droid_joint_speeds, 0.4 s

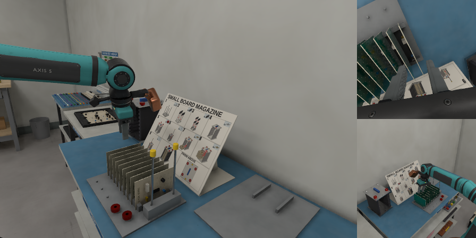R joints 21 -14 111 13 79 -3, 512 -122 170, 14 18 -97, 33 92 21, 35. Base. Camera 120 -718 463, 72 61 -32, 66 -75 4

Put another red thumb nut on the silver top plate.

[0.67, -0.06, 0.16, 0.16, 0.07, -1.81, 0.68, 0.000, 0.000, 0.000]
